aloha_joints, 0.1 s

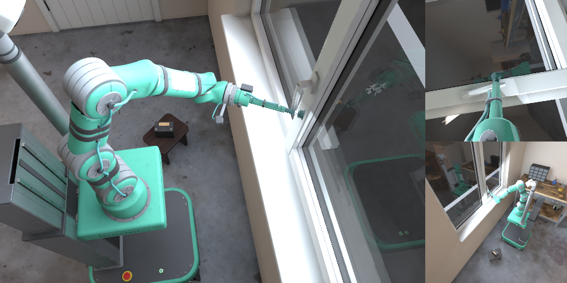R joints -34 -3 20 121 -136 82 28, 642 67 1172, 90 -44 -2, -1 2 -100, 40. Torso joints 501. Camera 307 -402 1980, 7 46 -88, 99 -15 0
[-0.587, -0.057, 0.341, 2.109, -2.371, 1.436, 0.486, 1.00, 0.501]

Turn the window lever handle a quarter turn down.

[-0.624, -0.020, 0.345, 2.076, -2.364, 1.481, 0.457, 1.00, 0.501]
